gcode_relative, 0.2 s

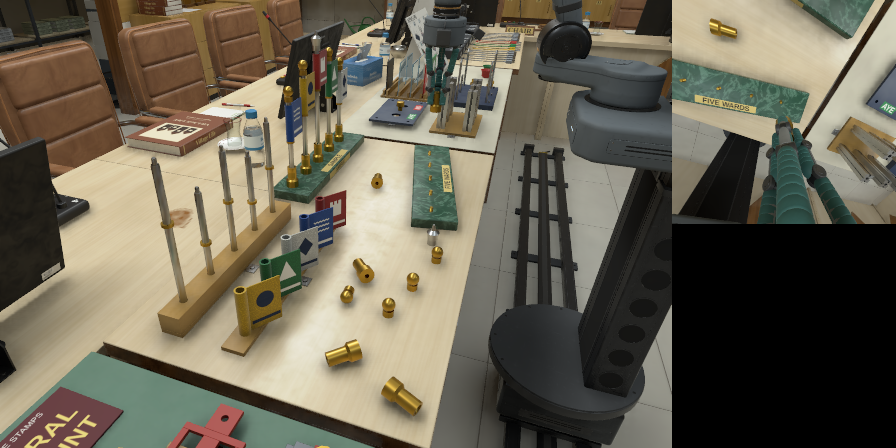R 478 -38 185, 0 -1 -100, 93 -37 0, 20. Base. Camera 305 1204 535, 29 -81 -52, -94 -35 0

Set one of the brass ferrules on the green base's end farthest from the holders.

G91 G1 X0.2 Y0.0 Z-19.9 A0.0 B0.0 C0.0 S10.5
